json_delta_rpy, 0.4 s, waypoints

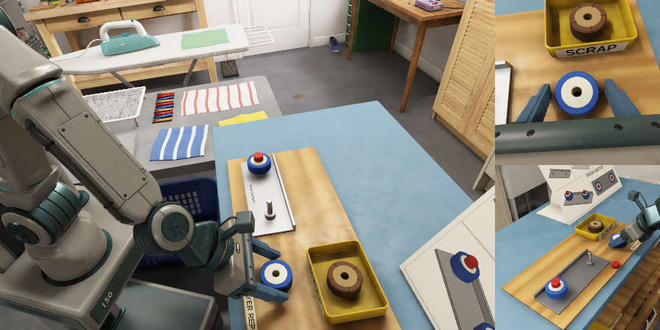R 560 -11 909, 65 25 -72, 35 -94 0, 72. Camera 642 -294 1419, -27 71 -65, 96 27 -10

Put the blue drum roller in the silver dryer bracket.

{"arm": {"position": {"x": 0.3, "y": 0.4, "z": -2.4}, "grip": 0.29}}
